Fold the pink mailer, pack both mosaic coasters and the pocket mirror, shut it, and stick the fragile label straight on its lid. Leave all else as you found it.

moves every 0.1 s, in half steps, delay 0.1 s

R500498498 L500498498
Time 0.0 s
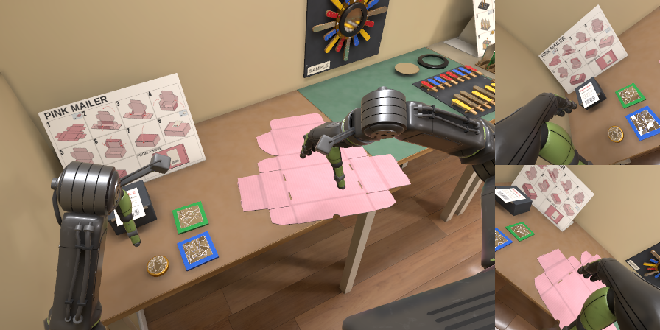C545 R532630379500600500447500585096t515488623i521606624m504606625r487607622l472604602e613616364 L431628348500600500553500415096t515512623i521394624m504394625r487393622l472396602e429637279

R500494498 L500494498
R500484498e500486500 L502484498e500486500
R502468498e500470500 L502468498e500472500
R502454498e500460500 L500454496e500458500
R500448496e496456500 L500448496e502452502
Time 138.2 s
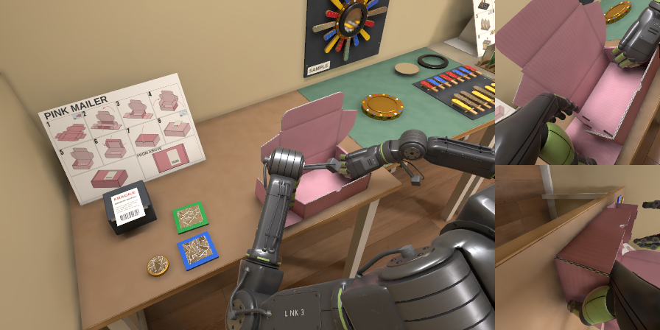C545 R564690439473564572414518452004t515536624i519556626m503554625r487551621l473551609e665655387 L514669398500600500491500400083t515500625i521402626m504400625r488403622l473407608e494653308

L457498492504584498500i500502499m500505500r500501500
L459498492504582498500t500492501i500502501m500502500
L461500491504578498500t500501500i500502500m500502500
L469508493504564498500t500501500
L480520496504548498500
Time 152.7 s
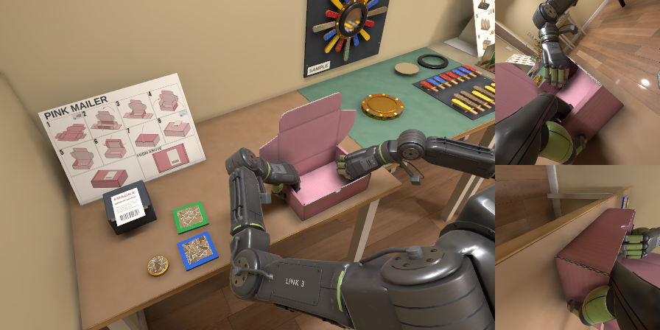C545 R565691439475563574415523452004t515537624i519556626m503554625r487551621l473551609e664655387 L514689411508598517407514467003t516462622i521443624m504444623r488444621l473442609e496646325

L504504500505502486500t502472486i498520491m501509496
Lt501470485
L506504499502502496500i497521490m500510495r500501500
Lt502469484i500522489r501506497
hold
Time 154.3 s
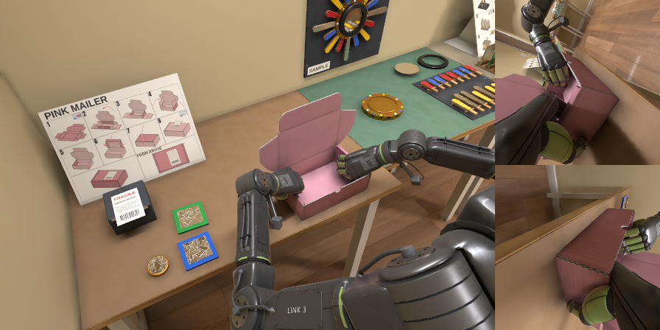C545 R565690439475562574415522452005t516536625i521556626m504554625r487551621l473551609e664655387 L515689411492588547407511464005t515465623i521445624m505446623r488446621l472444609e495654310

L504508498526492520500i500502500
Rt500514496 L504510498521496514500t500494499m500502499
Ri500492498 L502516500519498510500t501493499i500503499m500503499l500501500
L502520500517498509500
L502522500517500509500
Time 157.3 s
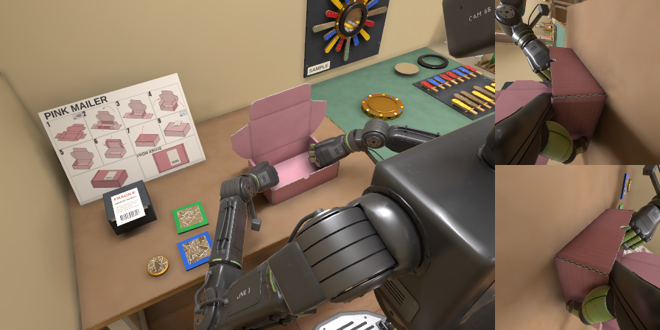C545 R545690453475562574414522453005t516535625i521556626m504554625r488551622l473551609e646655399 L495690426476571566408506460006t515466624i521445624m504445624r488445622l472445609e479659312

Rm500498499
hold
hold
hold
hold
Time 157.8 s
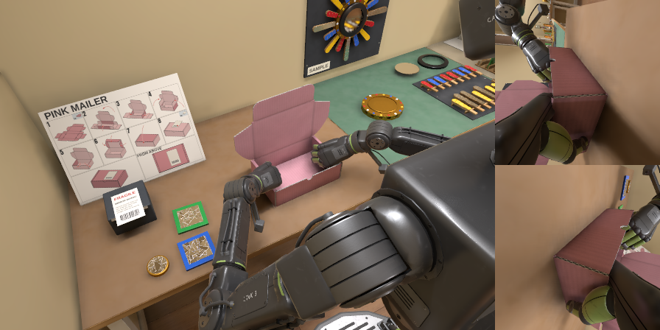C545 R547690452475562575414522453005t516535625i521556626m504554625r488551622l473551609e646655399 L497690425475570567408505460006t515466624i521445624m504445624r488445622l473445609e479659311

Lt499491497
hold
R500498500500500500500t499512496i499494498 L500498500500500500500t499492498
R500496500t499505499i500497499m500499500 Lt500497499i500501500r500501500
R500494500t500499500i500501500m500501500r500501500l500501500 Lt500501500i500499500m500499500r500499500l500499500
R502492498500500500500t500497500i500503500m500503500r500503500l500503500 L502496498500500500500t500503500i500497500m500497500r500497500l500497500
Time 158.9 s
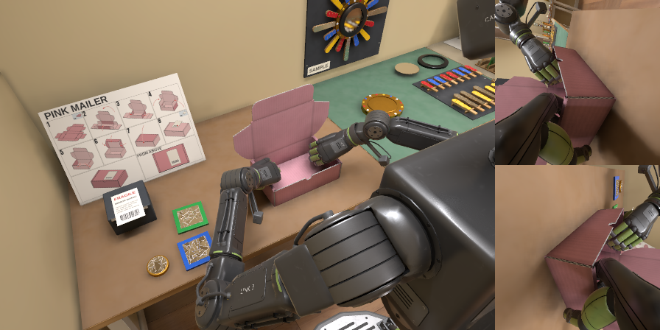C545 R547688451479574564414517452038t516520625i521573625m504570626r488566622l472571610e644653402 L497689425479580556409505459046t515485624i521423625m504425625r488426622l472423611e478658315

R504464498459506488500r500508500 L502464498463498485500t500519499m500476499r500480499
R506454495453506488500i500499500 L503452494456498484500m500486499r500488499l500489495
R509440487451506488500t500501500 L509436487456496484500r500493499l500494497
R514430477451508490500 L514430477463496487500
R518426478457514494500 L503440472471498491500
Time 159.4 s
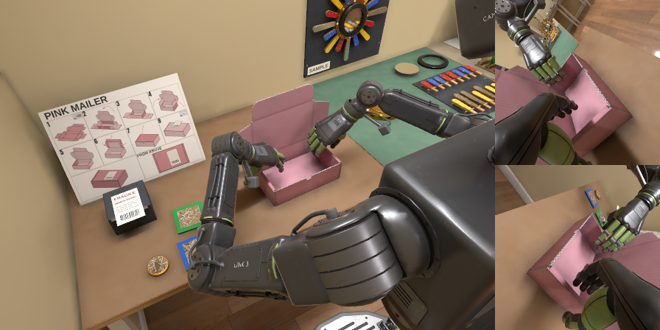C545 R549677448491595530413507452043t515518625i521575625m504575625r488576622l472578610e637645411 L498677422490597523411502455096t515510623i521397625m504396625r488396622l472398604e474650330

R523434486466522497500 L483456469477502492500
R532442503474538498500 L451476466483504493500
R544448520478554500500 L420494463490506495500
R553446533480568500500 L398506459494508497500
R558442541480578500500 L386512456494508499500
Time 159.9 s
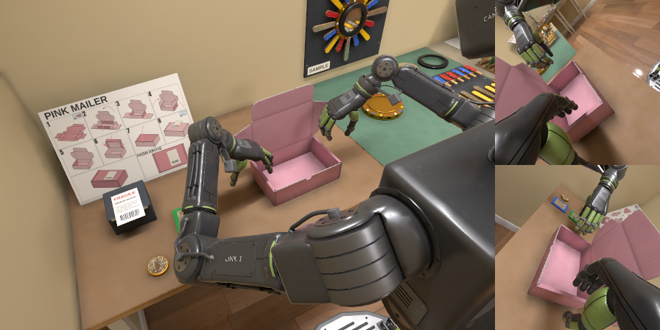C545 R558661447496600504401497484042t515518625i521575625m504575625r488576622l472578610e640640414 L487670413497600507409500458096t515510623i521397625m504396625r488396622l472397603e468643332

R560442543480580500500 L382516456496508498500
R558444541480578500500 L380520459498508500500
R547454532484564501500 L382522462500508500500
R534466521488546501500 L389520466500508502500
R521482510494526501500 L411516470500506502500
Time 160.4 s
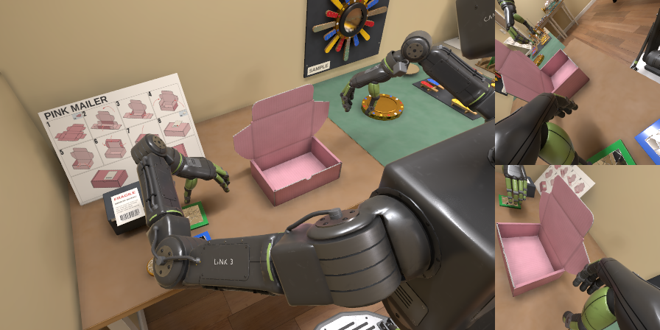C545 R572647457493599490412499548042t515518625i521575625m504575625r488576622l472578610e651635414 L455676402499600505406501465096t515510623i521397625m504396625r488396622l472397603e462636327

R506492503498508500500 L438510477500504502500
R502498498 L467506487
hold
hold
hold
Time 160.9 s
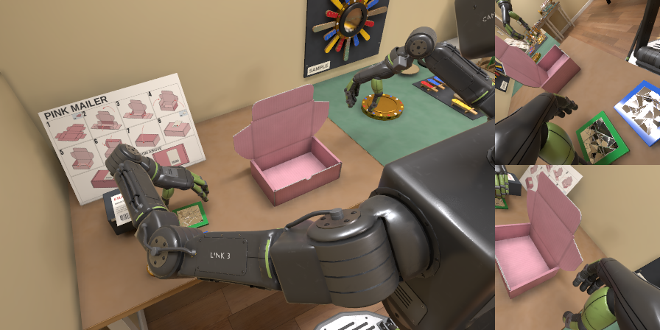C545 R573646458492599488416500554042t515518625i521575625m504575625r488576622l472578610e653634414 L443678398499600505405500467096t515510623i521397625m504396625r488396622l472397603e460631330

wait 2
R502498498
R504496496 L500496498
R506496495
hold
L502498498
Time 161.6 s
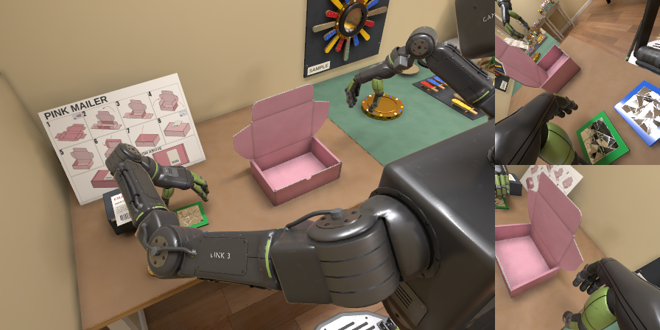C545 R574646457492599488416500554042t515518625i521575625m504575625r488576622l472578610e653634414 L443678398498600505405500467096t515510623i521397625m504396625r488396622l472397603e460631330

hold
hold
L502516498t500502500i500497500m500498500r500497500l500498499
L504540498500496500500
L504558498m500498500
L502562498500496500500
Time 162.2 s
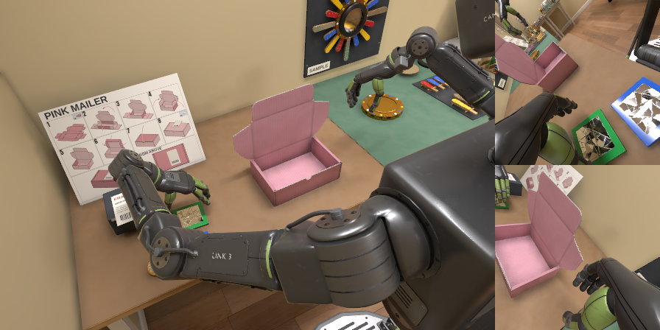C545 R574646457492599488416500554042t515518625i521575625m504575625r488576622l472578610e653634414 L443684398498600505406500466096t515512623i522395624m504394625r487393622l472396602e461633330

L502554498
L502540498
L502520498
hold
L502510498t500501500
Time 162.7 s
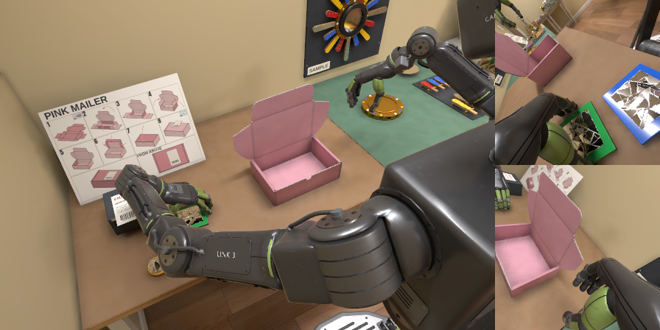C545 R574646457492599488416500554042t515518625i521575625m504575625r488576622l472578610e653634414 L443693398499600506406501465096t515512623i521395625m504394625r487393622l472395602e463635332

hold
Lm499500501
L502496498
R500498498 L502478498
L506468499
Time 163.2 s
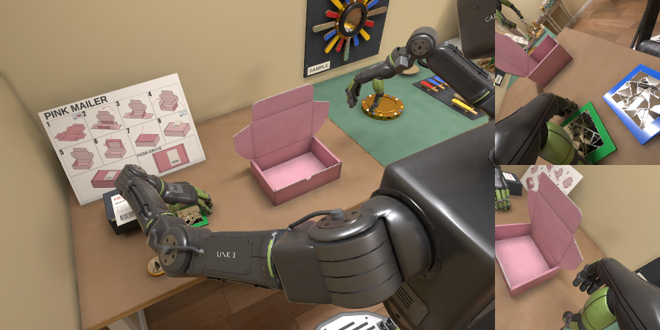C545 R574646457492599488416500554042t515518625i521575625m504575625r488576622l472578610e653634414 L443693398499600505406501465096t515512623i521395625m504394625r487393622l472395602e463635332

L510466499
L510490499
L508518499
L506532499
L502528500
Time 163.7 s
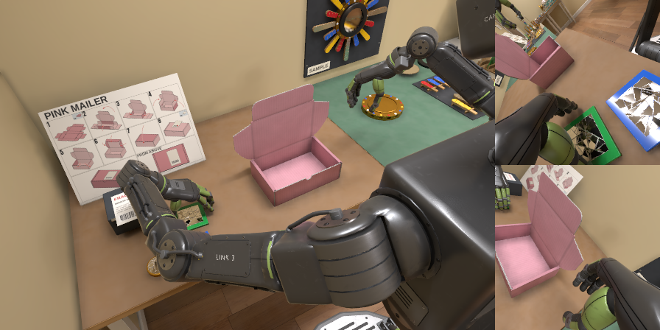C545 R574646457492599488416500554042t515518625i521575625m504575625r488576622l472578610e653634414 L445692398498600505406500465096t515512623i521395625m504394626r487393622l472395602e463636330

L500516498
L502512496
hold
L502510498m500501501
hold
L502496498t501499501
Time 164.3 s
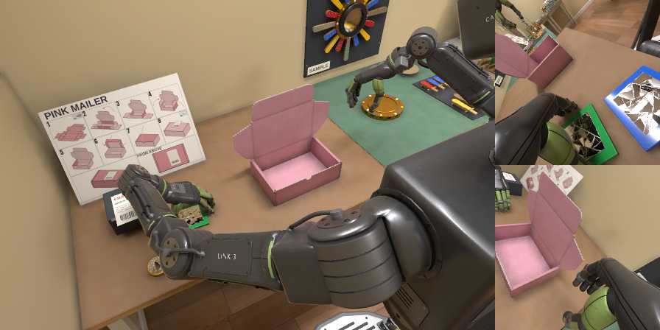C545 R574646457492599488416500554042t515518625i521575625m504575625r488576622l472578610e653634414 L445693399500600506406502465096t515513623i521396625m504393625r487393622l472395602e464636332

L502478498
L506468499
L510468501
L510492501
L508518501
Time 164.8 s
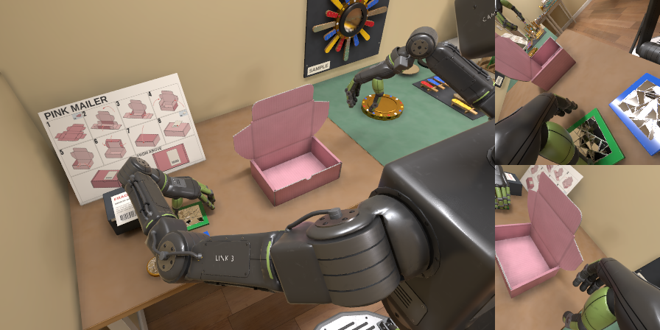C545 R574646457492599488416500554042t515518625i521575625m504575625r488576622l472578610e653634414 L446688399498600505406500465096t516512623i521396625m504394626r487393622l472395602e463636330

L506532499
L502528500
L500522496t499499501
Lt499497501
Lt499494502
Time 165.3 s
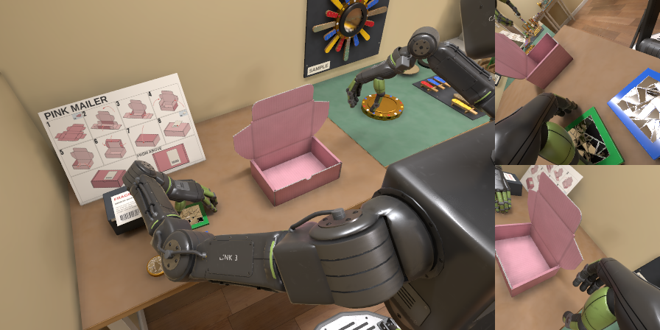C545 R575646457492599488416500554042t515518625i521575625m504575625r488576622l472578610e653634414 L447693399497600505407499464096t515516622i521396625m503393625r487393622l472395602e464637331

hold
hold
Lm501502501
hold
Lm501502501
L502498496
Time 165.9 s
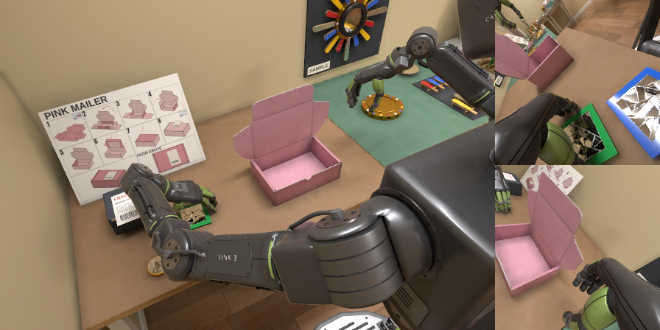C545 R574646457492599488416500554042t515518625i521575625m504575625r488576622l472578610e653634414 L447693399500600506407502464096t515512623i521395625m504393625r487393622l472395602e464637331

L502478496m501503501
L508466499t501499500m501502501
L514466505t500501500
L518490504m500499500
L514516503t500501500
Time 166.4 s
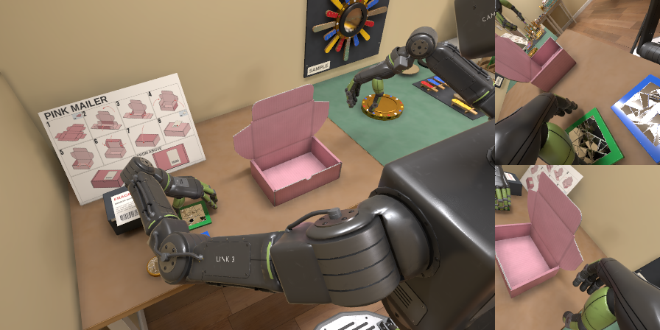C545 R574646457492599488416500554042t515518625i521575625m504575625r488576622l472578610e653634414 L448689400498600505406500465096t515511623i521395625m505395626r487393622l472395602e463637329

L508532501
L504530500
L502522498
hold
Lt500496502
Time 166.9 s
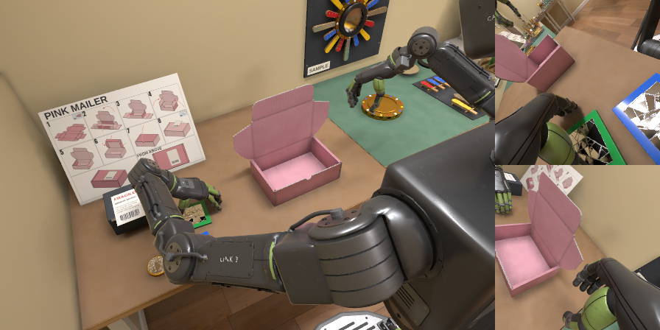C545 R575646457492599488416499554042t515518625i521575625m504575625r488576622l472578610e653634414 L450692401497600505407498464096t515515622i521395625m505394626r487393622l472395602e465638330

Lt500495502
Lt500494502m499500500
L497508492t499494502
L497494492t499493502
L491484493
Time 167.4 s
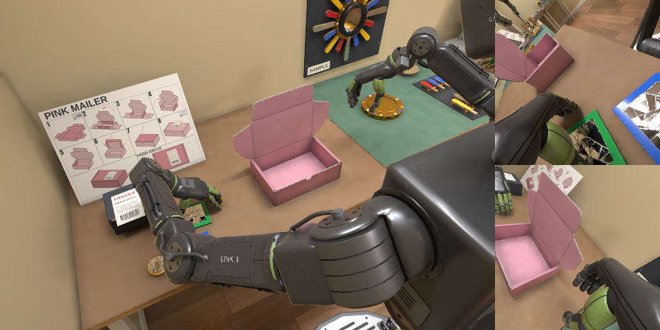C545 R574646457492599488416500554042t515518625i521575625m504575625r488576622l472578610e653634414 L450692401495600504407497464096t515514622i521395625m504394625r487393622l472395602e465638330

L485480491
L481486488
L483498487502502498500t500502500
L489510493t500504499
L496518498
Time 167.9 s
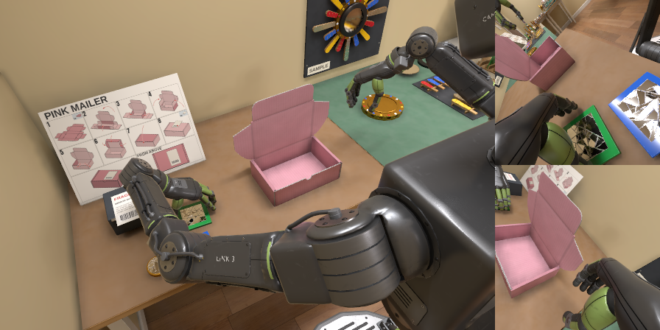C545 R574646457492599488416500554042t515518625i521575625m504575625r488576622l472578610e653634414 L446690399498600505406500465096t515509624i521395625m504394625r487393622l472395602e463636330

L500516498
L502506498
hold
L502500498498500502500
hold
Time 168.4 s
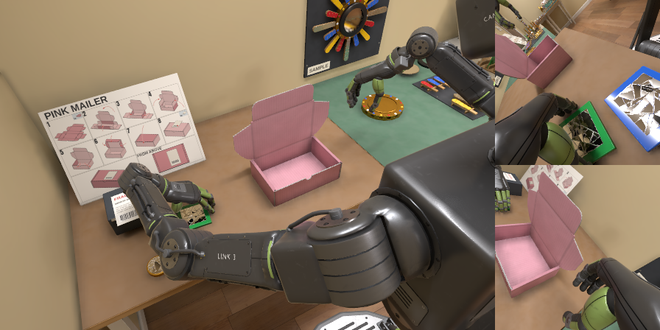C545 R574646457492599488416500554042t515518625i521575625m504575625r488576622l472578610e653634414 L445693399499600505406501465096t515512623i521395625m504394625r487393622l472395602e464636331

hold
hold
hold
Lm501500500
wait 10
Lm500500501
hold
hold
L504502498
L504502498500500500500t500484502i500512501m500512500r500512500l500509505
L502502498500500498500
L500502498500500498500t500486501i500512500r500511500l500509504
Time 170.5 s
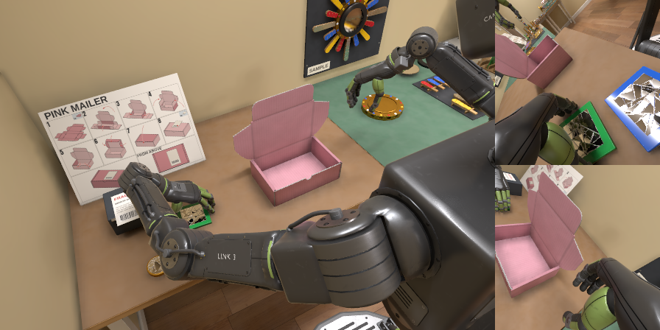C545 R574646457492599488416500554042t515518625i521575625m504575625r488576622l472578610e653634414 L445693399499600505406501465096t515510624i521398625m504395626r488395622l472397603e464636332

Lt500501500i499497500m500512500r500510500l500508503
L502502498t500494501i499502501m500499500r500500499l500502501
Lt500485502i499507501m500501500r500501500
L500502496500500500500t500474502i500512501m500501500r500501500
L502502498t500474502m500503500r500504501
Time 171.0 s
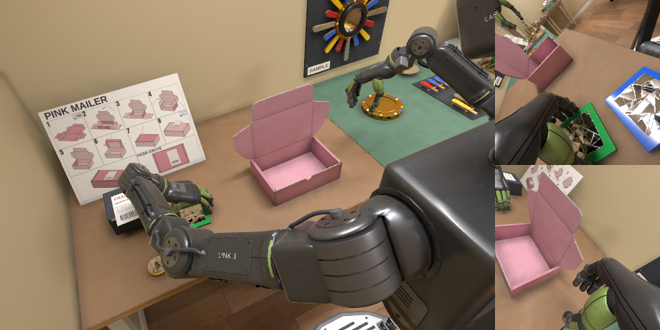C545 R574646457492599488416500554042t515518625i521575625m504575625r488576622l472578610e653634414 L445693399500600505406502465087t515506624i521404626m504403625r487405621l472406608e464636332

Lt501475501m500504500
Lt501476501m500505500
Li500511501r500503500
hold
L504490498
L504468498
L512444501e487488485
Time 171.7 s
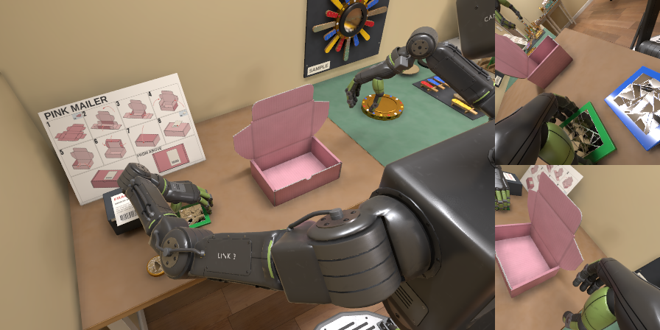C545 R574646457492599488416500554042t515518625i521575625m504575625r488576622l472578610e653634414 L445693399500600505406501466085t515503624i521403625m504403625r487405621l472406608e464636332

L529432505500498500500
L557434511500496500500
L588442520500494500500
L609450528500492500500
L622458535500492500500
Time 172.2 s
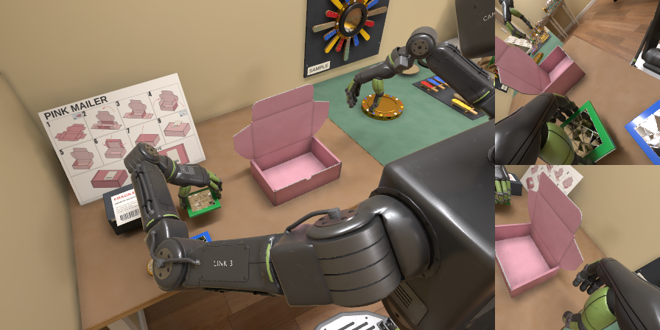C545 R574646457492599488416500554042t515518625i521575625m504575625r488576622l472578610e653634413 L456678402499600505407501463085t515502625i521403625m504402625r487406621l472406608e462637326

L624466541500492500500
L625474547500492500500
L623482551500494500500
L621490555500494500500t500478501i499513501m500506500r501503500
L619494556500494500500
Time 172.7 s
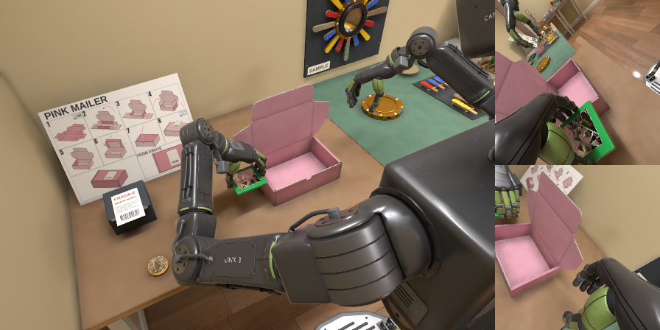C545 R574646457492599488416500554042t515518625i521575625m504575625r488576622l472578610e653634414 L489670413498600505410500457085t515502625i521403625m504402625r487406621l472406608e469643332

L615498556500496500500
L603506551500496500500
L583520547
L560540539
L541558532
